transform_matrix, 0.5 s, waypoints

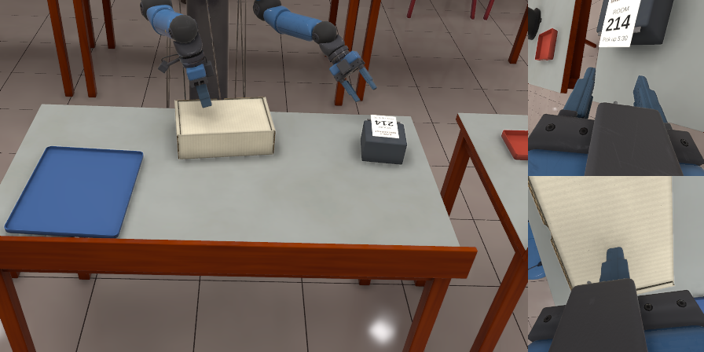R 596 29 128, 11 27 -96, 98 11 14, 0. L 489 512 114, 61 56 -56, 0 -71 -71, 54. Base. Camera 2054 113 1045, -77 5 -63, 3 100 5
right matrix: -0.142 0.984 0.108 0.596 0.958 0.109 0.266 0.029 0.250 0.141 -0.958 0.128; gripper: 0.000
left matrix: 0.793 -0.005 0.609 0.489 -0.433 -0.708 0.559 0.512 0.428 -0.707 -0.564 0.114; gripper: 0.054
base: 0.000 0.000 0.000

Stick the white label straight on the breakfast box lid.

right matrix: -0.146 0.989 0.040 0.617 0.939 0.126 0.320 0.021 0.312 0.084 -0.947 0.131
left matrix: 0.447 -0.508 0.736 0.506 -0.875 -0.420 0.241 0.564 0.187 -0.752 -0.632 0.102
